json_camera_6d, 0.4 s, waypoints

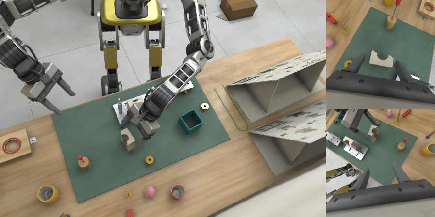R -309 -20 840, 40 58 71, -39 81 -45, 64. L -118 98 932, -56 64 53, -57 -76 32, 84. Base. Camera 959, 10 -45 -89
{"right": {"position": [-0.309, -0.020, 0.840], "rotation": [0.832, 0.094, -0.547, -0.385, 0.807, -0.447], "gripper": 0.064}, "left": {"position": [-0.118, 0.098, 0.932], "rotation": [-0.602, 0.127, -0.788, -0.574, -0.756, 0.316], "gripper": 0.084}, "base": [0.000, 0.000, 0.000]}

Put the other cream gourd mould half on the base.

{"right": {"position": [-0.310, -0.020, 0.840], "rotation": [0.832, 0.094, -0.547, -0.385, 0.807, -0.447], "gripper": 0.064}, "left": {"position": [-0.118, 0.098, 0.932], "rotation": [-0.601, 0.128, -0.789, -0.574, -0.755, 0.316], "gripper": 0.045}, "base": [0.000, 0.000, 0.000]}
